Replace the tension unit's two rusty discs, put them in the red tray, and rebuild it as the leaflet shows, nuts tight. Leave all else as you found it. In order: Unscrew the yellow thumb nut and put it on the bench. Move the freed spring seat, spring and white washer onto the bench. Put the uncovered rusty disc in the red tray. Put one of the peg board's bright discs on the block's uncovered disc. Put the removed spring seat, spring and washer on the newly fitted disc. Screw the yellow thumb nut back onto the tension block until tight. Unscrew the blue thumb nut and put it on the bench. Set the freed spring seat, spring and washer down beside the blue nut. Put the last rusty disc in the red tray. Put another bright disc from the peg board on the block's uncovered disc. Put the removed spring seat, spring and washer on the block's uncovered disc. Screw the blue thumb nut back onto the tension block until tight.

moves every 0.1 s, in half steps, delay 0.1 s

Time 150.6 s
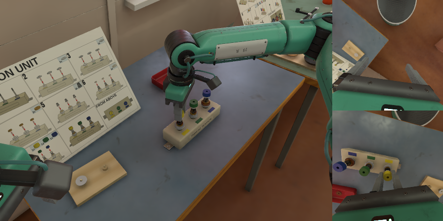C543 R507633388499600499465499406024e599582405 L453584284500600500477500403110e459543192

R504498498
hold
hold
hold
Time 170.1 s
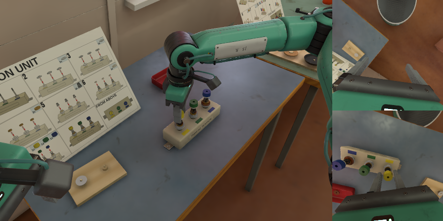C543 R507634388499600499469499405034e599578405 L453584284500600500476500403110e459544192

hold
hold
hold
R504496500502546500500e500502500
R504496500500592500500
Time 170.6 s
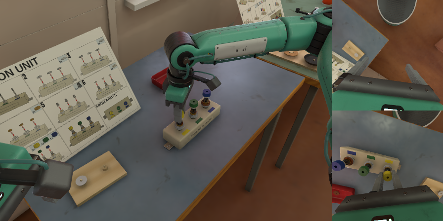C543 R507634388499600499464499407024e599578405 L453584284500600500476500403110e459544192

R504496500500608500500
R504496500502610500500
R504496500502612500500
R504496500500612500500e498484500
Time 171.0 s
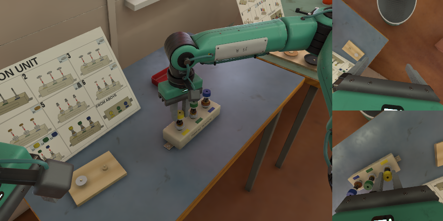C543 R507634388499600500407499462024e599578405 L453584284500600500476500403110e459544192

R504496502500610500500
R504496502502610500500e496482500
R504496500502610500500
R504496500500612500500
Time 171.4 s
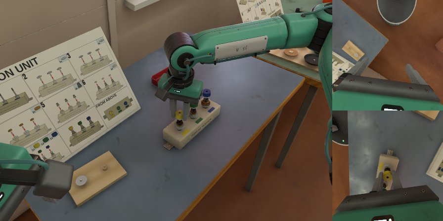C543 R507634388499600501410499544024e599576405 L453584284500600500476500403110e459543192

R504496500500610500500
R504496500500610498500
R504496500500610498500
R504496500502610500500
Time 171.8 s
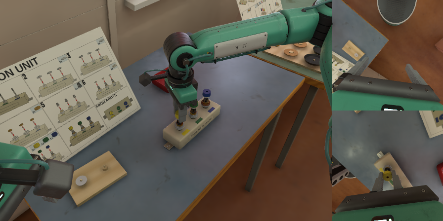C543 R507634388501600500482500598024e598570404 L453584284500600500476500403110e459543192

R504496500502612500500e496484498
R504496500500612500500
R504496500500610500500
R504496500500610498500
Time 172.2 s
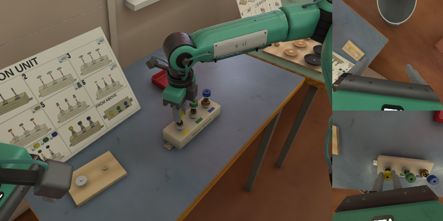C543 R507634388501600500553500585024e598568404 L453584284500600500476500403110e459543192

R504496500500612498500
R504496500500612500500
R504496500500612500500
R504496500500610500500
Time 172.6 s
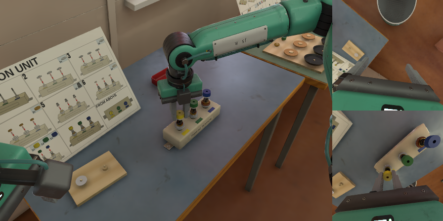C543 R507634388501600499598500518024e597563403 L453584284500600500476500403110e459543192

R504496500500610498500e492478495
R504496500500610498500
R504496500500610498500
R504496500500604498510
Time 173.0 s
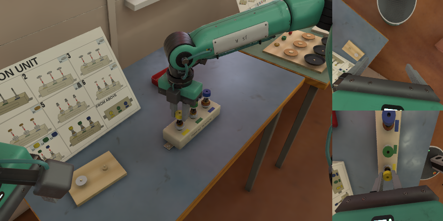C543 R507635388500600498573499431024e597557401 L453584284500600500476500403110e459543192

R504496500500564498509
R504496500500522498500
hold
R502498496500494500500
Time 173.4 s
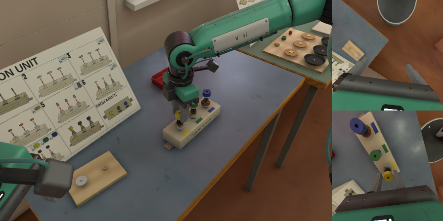C543 R507634389500600499550499413033e596554400 L453584284500600500476500403110e459543192

R502498496502456500500
R502496498502416500500
R502496498500400500500
R502498498500396500500e501534510
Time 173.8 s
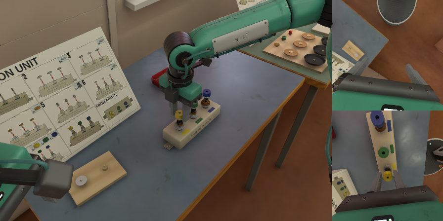C543 R507634388501600499587499450033e596558401 L453584284500600500476500403110e459543192

R502498498500396500500
R504498498500396500500
R504498496500396500500
R502498496500396502500
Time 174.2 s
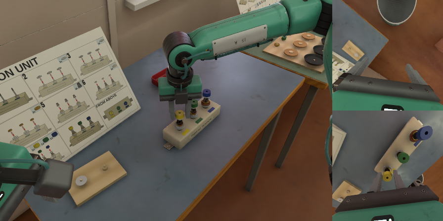C543 R507634388501600499598499518033e597563403 L453584284500600500476500403110e459543192

R502498498502398502500
R502498498502396500500
R504498498500396500500
R504496498500398500500
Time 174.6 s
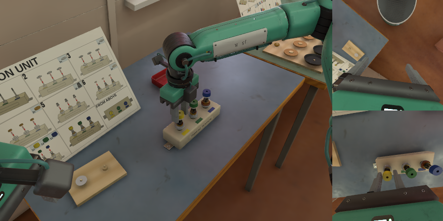C543 R507634388501600500548499588033e597567404 L453584284500600500476500403110e459543192

R502496498500396500500
R502498498500396500500
R502498498500396500500
R502498498500396502500
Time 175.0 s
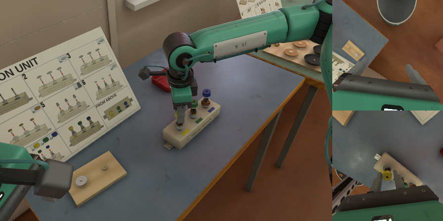C543 R507634388501600501480500598033e598569404 L453584284500600500476500403110e459543192

R504498498500396502500e502524502
R504498498502396500500
R504498498502398500500
R504496496500398500500e502518502
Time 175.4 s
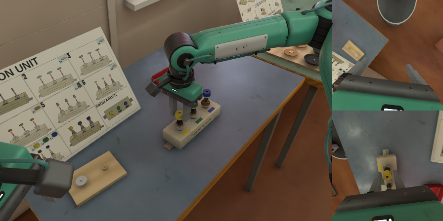C543 R507634389500600501416499554033e598574404 L453584284500600500476500403110e459544192

R502496496500396500500
R502498498500396500500
R504500498500396500500
R504498498500396500500
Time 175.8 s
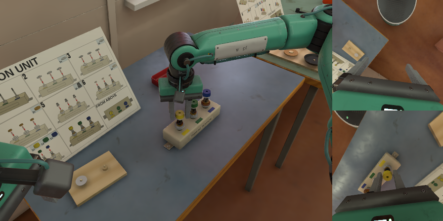C543 R507634388499600500402499478033e599576405 L453584284500600500476500403110e459543192

R504496498502396500500
R504496498502396500500
R504498498500396500500e498506500
R504498498500404500500
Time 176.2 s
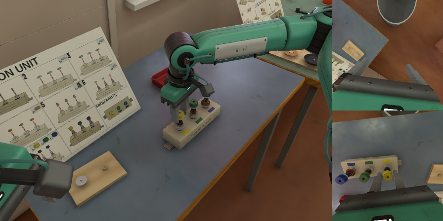C543 R507634388499600500447499415033e599578405 L453584284500600500476500403110e459543192

R504498498500440500500
hold
hold
R504498496500500500480
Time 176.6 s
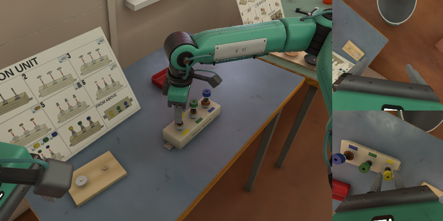C543 R507634388499600499481499402033e599579405 L453584284500600500476500403110e459544192

hold
hold
hold
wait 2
R504498498500546500500
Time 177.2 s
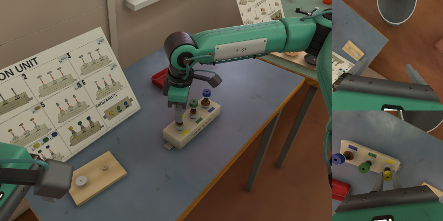C543 R507634388499600499482499402024e599579405 L453584284500600500476500403110e459544192

R504498498500592500500
R504498498500606500500
R504498500500606500500
R504498500500608500500
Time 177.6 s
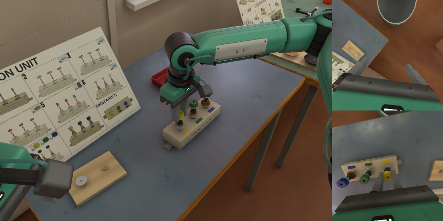C543 R507634388499600499426499433024e599579405 L453584284500600500476500403110e459544192

R504498500500608500500e496480498
R504498500500608498500e496482500
R504498500500606498500
R504498500500606500500
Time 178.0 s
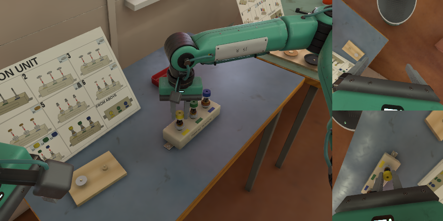C543 R507634388499600501400499509024e599577405 L453584284500600500476500403110e459544192

R504498500500608500500
R504498500500608500500
R504498500500608500500
R504498498500608500500
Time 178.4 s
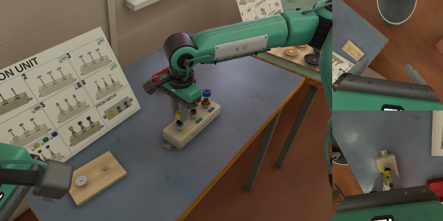C543 R507634388500600501439499579024e598573404 L453584284500600500476500403110e459544192

R504498498498608500500
R504498498498608500500
R504498498500606500500
R504498498500606500500
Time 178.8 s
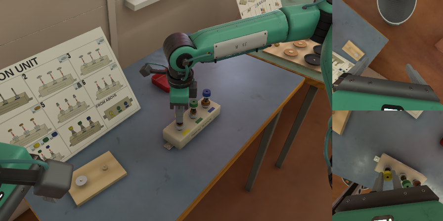C543 R507635388501600501517499599024e598569404 L453584284500600500476500403110e459544192

R504498498500608500500
R504498498498608500500
R504498498498608500500
R504498498500606500500
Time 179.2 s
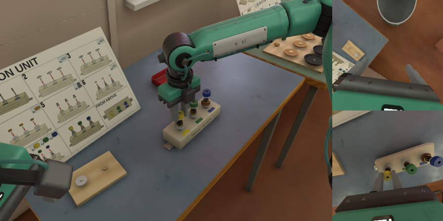C543 R507635388501600500583499555024e597564403 L453584284500600500476500403110e459544192

R504498498500604500500
R504498498500588500500
R504498498500568500500
R504498498500558500500
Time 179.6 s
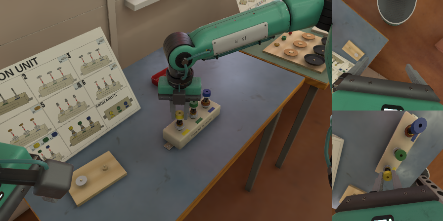C543 R507635388501600499599499487024e597559401 L453584284500600500476500403110e459544192

R504496498500558500500e494490498
R504496498500558500500
R502496498500558500500
R502496498500558498500
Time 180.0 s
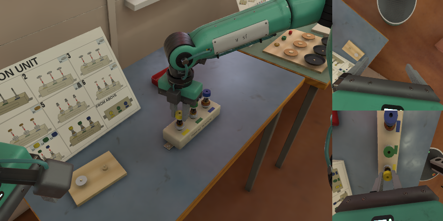C543 R507635388500600499581500442024e596555400 L453584284500600500476500403110e459544192

R502498498500492500500
hold
hold
hold
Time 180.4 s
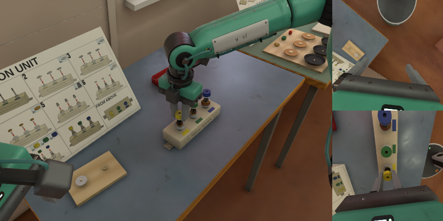C543 R507635388500600499582499443024e596555400 L453584284500600500476500403110e459544192

hold
R502498498500496500516
hold
hold
hold
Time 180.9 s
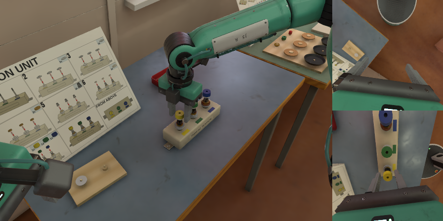C543 R507635388500600498583499444040e596556400 L453584284500600500476500403110e459544192

R502494496
R502480496
R506466500
R521460518502494500500
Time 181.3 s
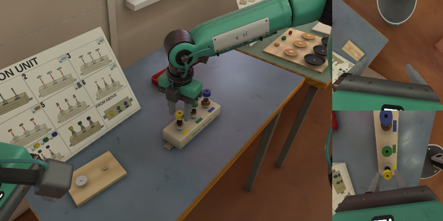C543 R507631388500600499583499445040e597554400 L453584284500600500476500403110e459544192

R537460537502486500500
R554474552500478500500
R564490563500472500500
R567496567502474500500
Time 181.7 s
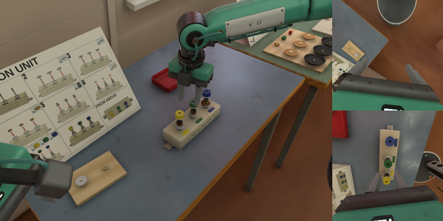C543 R517626399499600499591500458040e609552396 L453584284500600500476500403110e459544192

R565498565502482498500
R552510552500490498500
R535522537
R519528517
